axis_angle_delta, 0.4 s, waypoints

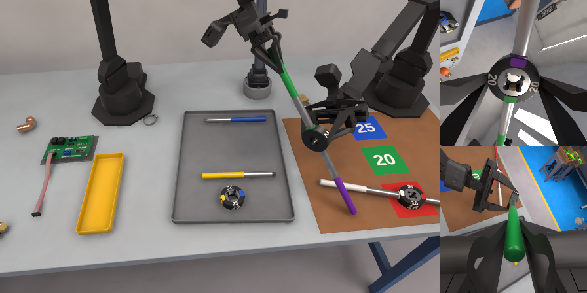R 333 -14 316, 44 46 -77, 90 -30 33, 16. L 405 78 186, 77 -63 2, 52 66 54, 59. Camera 839 -132 647, -67 -1 -75, 2 100 -2

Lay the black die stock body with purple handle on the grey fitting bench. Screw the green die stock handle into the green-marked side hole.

right rotation: 0.46 0.51 -0.73 1.8; gripper: 5.6
left position: 0.0 0.0 0.0; rotation: -0.75 0.65 0.11 0.4; gripper: 4.9
